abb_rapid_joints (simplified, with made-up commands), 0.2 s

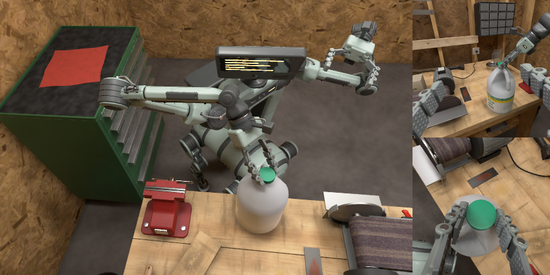R joints 34 130 12 136 -58 65 45, 387 -270 1097, 65 0 -76, 0 -100 0, 45. L joints 62 44 4 137 -77 72 33, 356 83 1221, 39 -92 -7, -90 -39 19, 116. Torso joints 277. Camera 605 -613 1780, -50 34 -80, 62 78 -6
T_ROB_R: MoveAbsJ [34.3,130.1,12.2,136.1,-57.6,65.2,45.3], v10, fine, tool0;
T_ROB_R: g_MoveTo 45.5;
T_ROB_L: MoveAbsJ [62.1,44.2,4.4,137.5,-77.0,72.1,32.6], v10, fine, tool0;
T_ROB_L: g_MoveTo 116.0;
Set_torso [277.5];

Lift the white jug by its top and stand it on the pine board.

T_ROB_R: MoveAbsJ [34.2,130.4,12.9,135.2,-56.7,65.9,44.7], v30, fine, tool0;
T_ROB_R: g_MoveTo 29.7;
T_ROB_L: MoveAbsJ [62.1,44.2,4.5,137.5,-76.9,72.2,32.6], v10, fine, tool0;
